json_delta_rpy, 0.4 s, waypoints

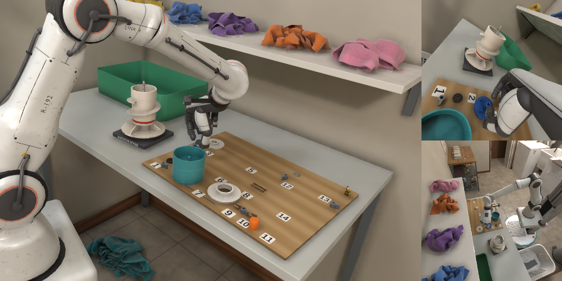R 605 173 50, 1 3 -100, 18 98 3, 10, tips 24 44 154, 25 90 156, 9 62 105, -14 57 94, -30 55 85. Base. Camera 19 -666 572, 54 71 -44, 82 -57 8

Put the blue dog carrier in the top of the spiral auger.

{"arm": {"position": {"x": -1.5, "y": 2.0, "z": -13.2}, "thumb": {"thumb_x": 0.0, "thumb_y": -0.1, "thumb_z": 0.0}, "index": {"index_x": -0.1, "index_y": -0.1, "index_z": -0.1}, "middle": {"middle_x": -0.1, "middle_y": 0.5, "middle_z": 0.0}, "ring": {"ring_x": -0.1, "ring_y": 0.2, "ring_z": 0.2}, "little": {"little_x": 0.5, "little_y": -0.2, "little_z": -0.2}}, "base": {"forward": 0.1, "left": 0.0, "turn_left": 0.0}}
